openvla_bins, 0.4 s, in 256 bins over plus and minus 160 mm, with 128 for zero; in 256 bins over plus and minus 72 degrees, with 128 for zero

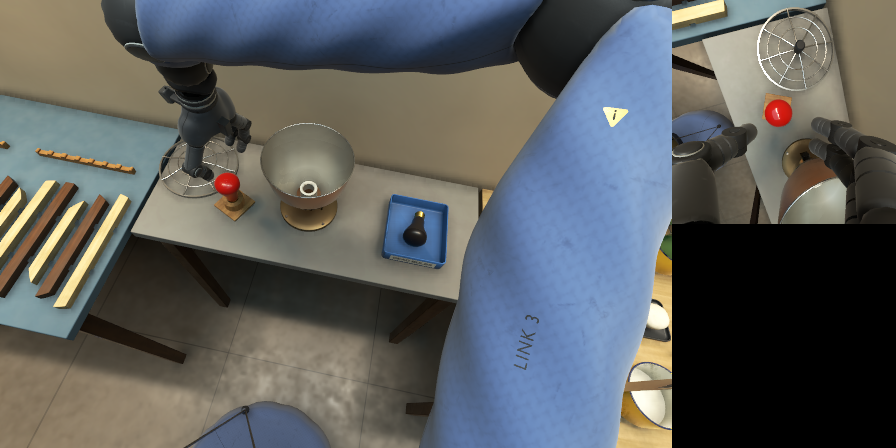R -239 -140 716, -11 34 93, 51 -78 35, 68, tips 0 -46 176, 15 44 178, -15 44 178. Base. Camera 779, 6 -47 -88

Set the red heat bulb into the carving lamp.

118 140 155 115 129 117 114 128 128 128 128 128 128 128 128 128 128 128 128
